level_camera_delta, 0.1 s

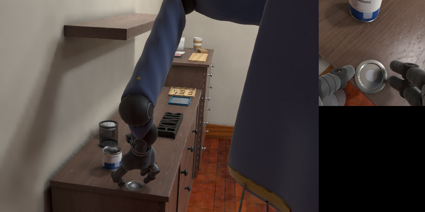R -63 598 1048, -13 85 51, 90 -12 43, 61, tips 0 -42 177, 15 41 178, -15 41 178. Camera 628, 1 31 95, 100 -4 0

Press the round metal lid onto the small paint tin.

R500504500500500500501t500499500i500500500m500500500
